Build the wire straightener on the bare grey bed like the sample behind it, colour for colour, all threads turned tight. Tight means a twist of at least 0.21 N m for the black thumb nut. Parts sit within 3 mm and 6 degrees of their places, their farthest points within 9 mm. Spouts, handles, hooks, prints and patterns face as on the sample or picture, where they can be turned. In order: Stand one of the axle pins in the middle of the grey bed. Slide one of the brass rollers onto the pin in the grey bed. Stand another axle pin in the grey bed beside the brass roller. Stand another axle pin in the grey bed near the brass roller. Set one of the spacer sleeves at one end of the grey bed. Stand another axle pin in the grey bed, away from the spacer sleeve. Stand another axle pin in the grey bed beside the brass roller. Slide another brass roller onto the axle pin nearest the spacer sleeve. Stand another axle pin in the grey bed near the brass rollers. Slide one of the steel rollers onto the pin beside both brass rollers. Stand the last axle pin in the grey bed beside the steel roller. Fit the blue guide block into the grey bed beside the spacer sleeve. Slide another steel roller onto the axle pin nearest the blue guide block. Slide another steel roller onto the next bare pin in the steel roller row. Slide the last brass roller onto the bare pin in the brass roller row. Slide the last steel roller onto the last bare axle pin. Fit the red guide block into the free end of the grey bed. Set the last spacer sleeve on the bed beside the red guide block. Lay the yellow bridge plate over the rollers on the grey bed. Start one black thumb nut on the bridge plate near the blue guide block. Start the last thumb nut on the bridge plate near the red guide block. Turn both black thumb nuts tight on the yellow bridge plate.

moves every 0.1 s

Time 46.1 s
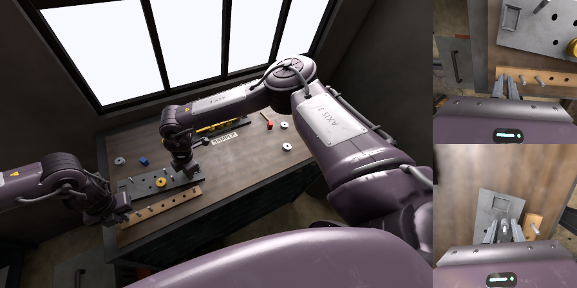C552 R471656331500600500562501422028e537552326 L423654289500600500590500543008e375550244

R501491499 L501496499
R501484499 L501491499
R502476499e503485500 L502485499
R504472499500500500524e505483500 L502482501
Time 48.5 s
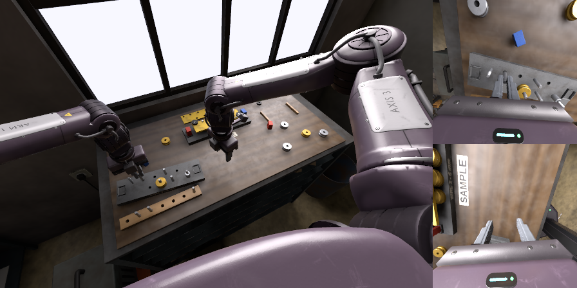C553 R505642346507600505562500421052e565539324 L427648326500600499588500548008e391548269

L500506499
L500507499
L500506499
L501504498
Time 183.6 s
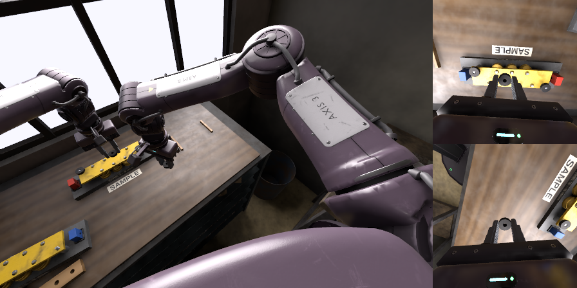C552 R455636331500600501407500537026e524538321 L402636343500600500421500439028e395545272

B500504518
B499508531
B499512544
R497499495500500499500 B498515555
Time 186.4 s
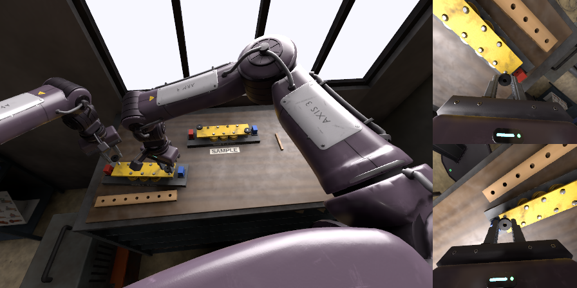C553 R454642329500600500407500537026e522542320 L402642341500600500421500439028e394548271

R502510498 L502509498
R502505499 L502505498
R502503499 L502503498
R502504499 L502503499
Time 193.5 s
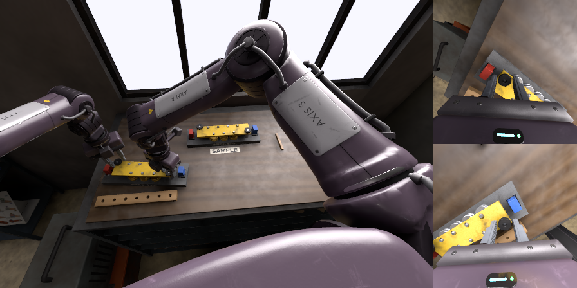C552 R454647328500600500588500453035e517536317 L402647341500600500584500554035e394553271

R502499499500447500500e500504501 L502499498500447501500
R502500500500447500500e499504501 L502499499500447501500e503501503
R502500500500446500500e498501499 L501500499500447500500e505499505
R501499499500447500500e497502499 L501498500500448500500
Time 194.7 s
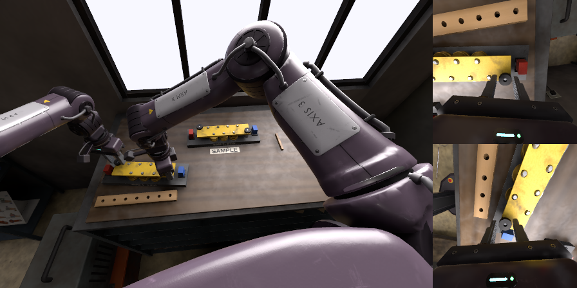C552 R454647328500600500452500588035e517536317 L402647341500600500400500504035e393553271

R502499500500446500500e498500499 L501500498500447500500e503502504
R502500499500447500500e498501499 L502499499500448500500e504501504
R501499499500447500500 L501498499500447500500
R501499499500447500500 L501498499500448500500
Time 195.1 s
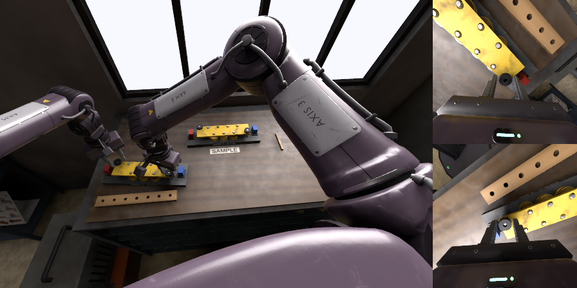C553 R454647328500600500403500525035e516534316 L402647341500600500428500430035e393554270

R501499499500461500500 L501500498500462500500e503507501
R502499499500483500500 L501500498500483500500
hold
R502499500500500500465 L503498499500500500465
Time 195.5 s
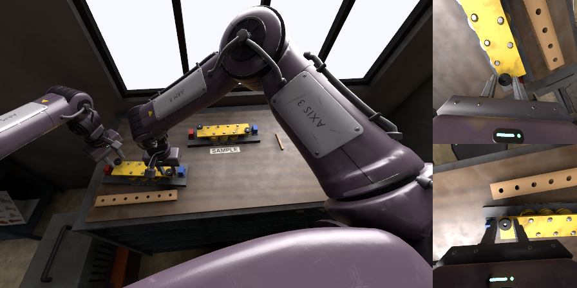C552 R455647329500600500400500499035e515531314 L402647341500600500448500415035e393555270

L502499499
hold
hold
hold
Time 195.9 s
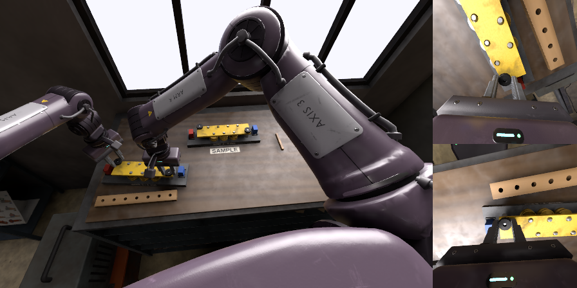C553 R454647329500600500400500499028e515531314 L402647340500600500448500415028e393555270

hold
R502499499500501500500
R502499499500515500500 L502499499501514500500
R502499499500536500500 L502499499501536500500
R502499499500549501500 L502499499500549501500
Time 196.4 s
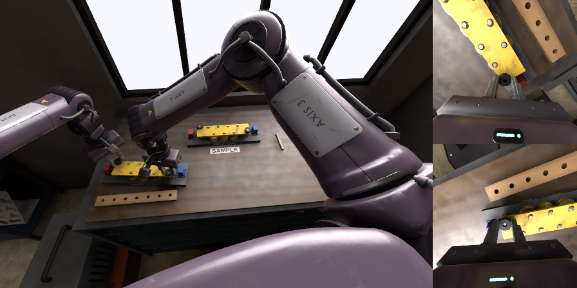C552 R454647329500600500403500526027e516533316 L403647341500600500427500432026e393554270

R502500499500553501500 L502499499500553501500e507489505
R502500500500554500500 L502499499500553500500
R502500499500554500500 L502499499500553500500
R502500499500554500500 L502499499500553501500
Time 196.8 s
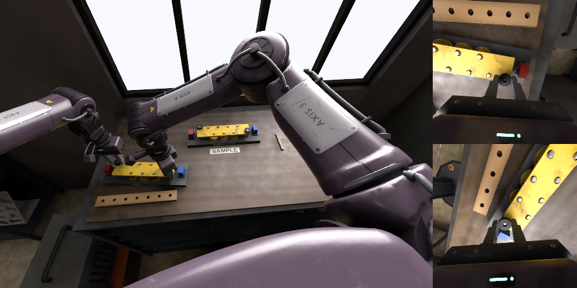C552 R454647329500600500452500588027e520541319 L402648340500600500400500506026e394550271

R502500499500553500500 L502499499500553501500e507489506
R502500499500553500500 L502499499500553500500
R501500499500554501500 L502499499500553500500
R501500499500554501500 L502499499500553500500e503500503
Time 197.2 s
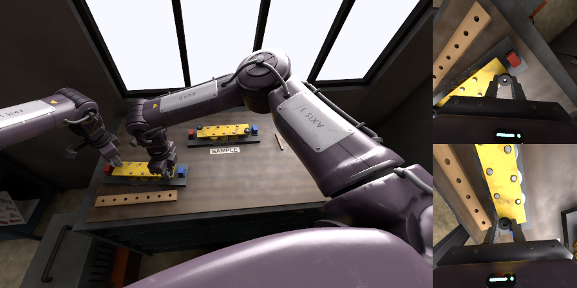C552 R454648329500600500531500595027e523548321 L402648340500600500436500577026e396545273

R502500499500553500500e500510501 L502499499500553500500
R502500499500554500500e498507499 L502499499500553500500e502503502
R501499499500554500500e497503499 L501499499500553500500
R501499499500554500500e497502499 L501499499500553500500e503503503
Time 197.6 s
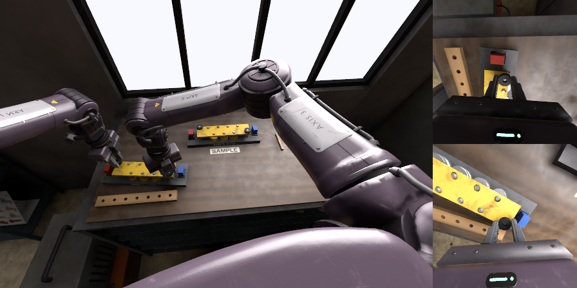C552 R454648328500600500591500542027e523551322 L402648340500600500512500599026e396544273

R501499500500553500500e497501499 L502499499500552500500e501504502
R502499500500554500500e497498499 L502499500500552500500e501505502
R502499499500554500500e498500499 L502499500500553500500e504504504
R502499499500553500500e498502499 L502499500500553500500e504503504
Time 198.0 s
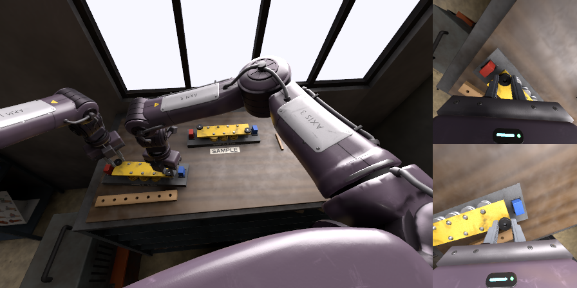C552 R454648329500600500593500463027e523551322 L403648340500600500581500559026e396545273

R502500500500554501500e498502499 L502499500500553500500e502503502
R502500499500555500500e499502499 L502499500500553500500e502502503
R502500499500554500500e497501499 L502499500500553500500e503500503
R502500499500554500500e498502499 L502499500500553500500e504503504
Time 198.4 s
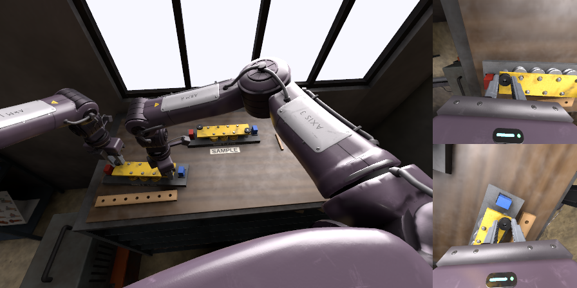C552 R454648329500600500537500407028e523551321 L402648340500600500598500482026e396545273

R502500499500554500500e498502499 L502499500500553500500e504504504
R502499499500554500500e497501499 L502499500500553500500e503503503
R502499499500554501500e499503500 L502499500500553500500e502502502
R501499499500554501500e499502499 L502499500500553500500e503503503
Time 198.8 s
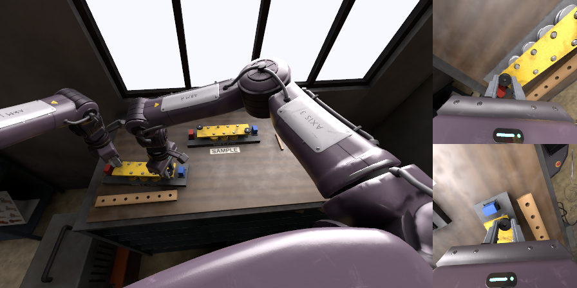C552 R454648329500600500458500409028e523551322 L402648340500600500554500416026e396545273

R502499499500554500500e498504499 L502499500500553500500
R501499499500554500500 L502499500500553500500
R501500499500554501500 L502499500500552500500
R502500499500540501500 L502499499500539500500
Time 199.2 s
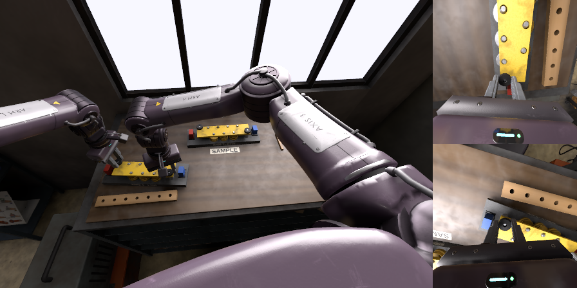C552 R454648329500600500405500469028e524555322 L402648340500600500476500403026e398542274

R502500500500518500500 L502499499500517500500
L502499499500504500500
hold
R502500500500501500510 L502499499500500500510
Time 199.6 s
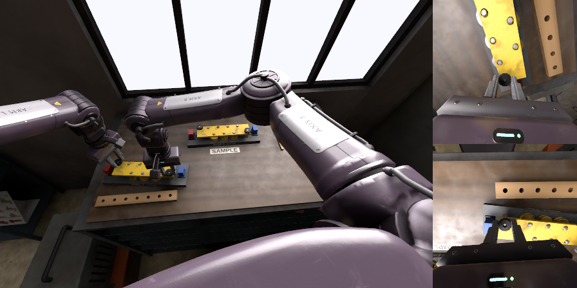C552 R454648328500600500401500484028e525557322 L402648340500600500461500408026e398541274

R502500500500500500507 L502499499500500500509
hold
hold
L501498499500499500500
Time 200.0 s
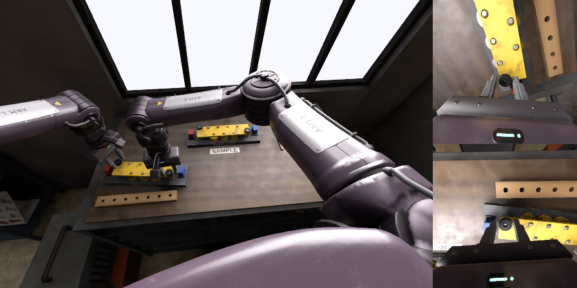C553 R454648329500600500401500484038e524557322 L402648340500600500461500408035e398541274

R501499499500486500500e495495499 L501498499500485500500
R500499498500464500500 L501499499500464500500
R500498498500451501500e495485499 L500500498500451500500
R501499499500447500500 L500499498500447500500
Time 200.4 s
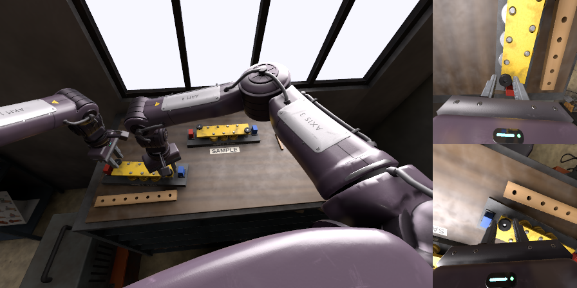C553 R454648328500600500413500450035e523552321 L402647340500600500497500400035e396543273

R502499500500447500500 L502499498500447500500
R502499499500447500500 L502499499500447500500
R502499499500447500500e493484496 L502499499500446500500
R502499499500447500500 L501499498500446500500
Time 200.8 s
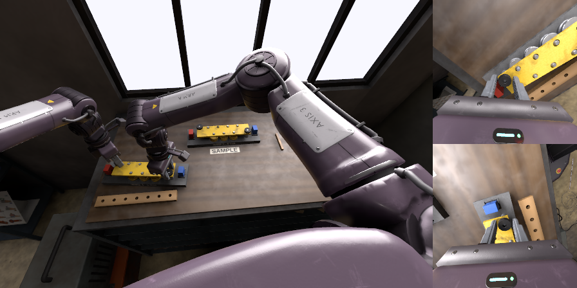C553 R454648328500600500488500401035e521545320 L403647340500600500578500437035e394549271

R502499499500447500500 L501499498500447500500
R501499499500447500500 L501499499500447500500
R501499499500447501500e491485493 L502500499500447500500e505505504
R502499499500447501500 L502499499500447500500
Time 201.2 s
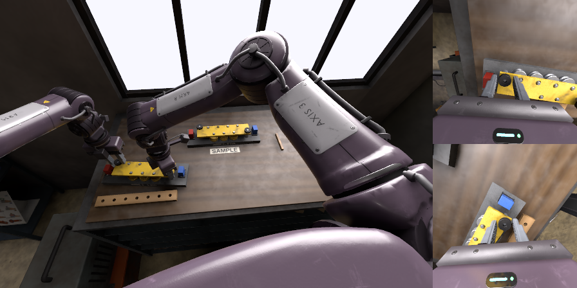C553 R454648328500600500564500423035e519539318 L402648340500600500599500514035e393553271

R502499499501447500500e494493495 L502498499500447500500e505501504
R501499499501447500500e498501499 L501500498500447500500e504499504
R501500500500447500500e498504500 L501498499500447501500
R502500500500447500500e499503500 L501499499500447500500e505501504
